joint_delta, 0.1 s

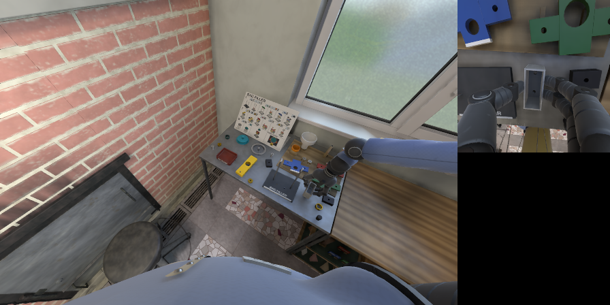R joints 87 68 -124 112 -51 -13 -105, 574 -465 836, 6 7 -100, -58 -81 -9, 31, tips 0 -27 176, 15 27 178, -15 27 178. Torso joints 858. Base. Head 2 50. Camera 133 -7 1669, 64 3 -77, 4 -100 -1

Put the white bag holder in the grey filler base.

R513510506536474484578485t500513496i500490497m500489497 B500500500
